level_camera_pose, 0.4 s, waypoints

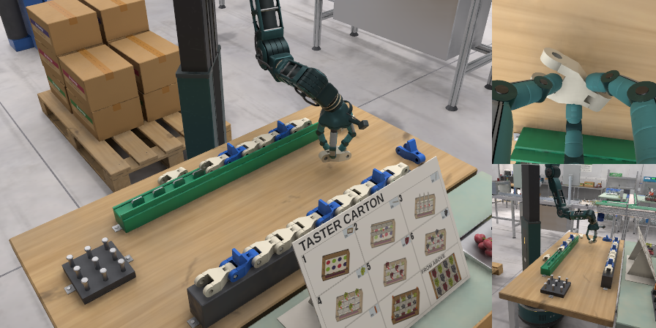R 228 851 1214, 3 100 -1, -96 2 -29, 28, tips 0 -23 151, 20 11 152, -18 10 152. Base. Camera 921, -2 59 81, 100 4 0
R557713554503600499404502471028t500500500i500500500m500500500 B500500500

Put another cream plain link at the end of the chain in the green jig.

R547715539500600498426498433013t500507497i489494496m511493494
